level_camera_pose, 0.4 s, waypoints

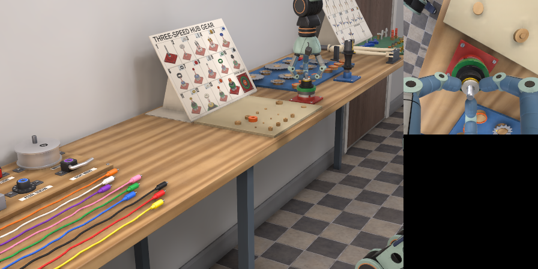R 341 474 1889, 0 100 0, -80 0 60, 28, tips 0 -23 132, 19 11 132, -18 11 133. Base. Camera 551, -1 33 94, 100 4 0
R585618722500600500420500560028t500500500i500500500m500500500 B500500500

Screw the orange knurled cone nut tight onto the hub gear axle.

R585617722500600500420500560031i502501500m498501500
